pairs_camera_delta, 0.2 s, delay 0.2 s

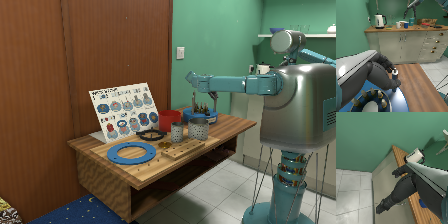R 884 -274 1853, -2 96 29, -13 -29 95, 96, tips 15 -12 123, 21 106 124, 4 106 125. L 323 -96 1632, 55 83 -7, -48 24 -84, 33, tips 15 -23 124, 21 -71 125, 5 -70 125. Base. Camera 538, 2 -96 -29

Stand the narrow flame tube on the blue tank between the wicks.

R: position x=+0 y=+0 z=+0 | L: position x=+0 y=-40 z=-12 grip=+1 thumb thumb_x=+0 thumb_y=+1 thumb_z=+0 index index_x=+0 index_y=-1 index_z=+0 middle middle_x=+0 middle_y=-2 middle_z=+0 | base forward=+0 left=+0 turn_left=+0.0
